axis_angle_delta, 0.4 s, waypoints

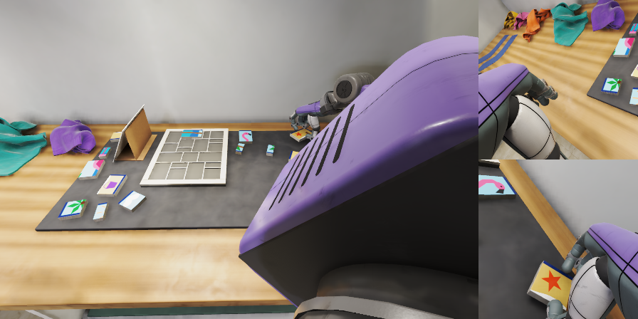R 260 -680 28, 2 -1 -100, 87 -49 2, 23, tips 16 20 106, 16 74 107, 6 44 69, -10 40 61. L 484 -31 206, 0 0 -100, -100 0 0, 96, tips 15 12 123, 21 -106 124, 4 -106 125, -13 -107 122. Base. Head -61 40. Camera 158 -74 405, 38 -67 -64, -87 -49 0

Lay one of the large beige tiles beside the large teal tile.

right position: 6.0 3.4 1.9; rotation: 0.06 -0.02 1.00 9.6; gripper: 0.9; thumb: 0.1 0.5 -0.1; index: 0.1 -0.5 -0.1; middle: 0.0 0.1 -0.4; ring: 0.0 0.1 -0.3
base: 0.0 0.0 0.0
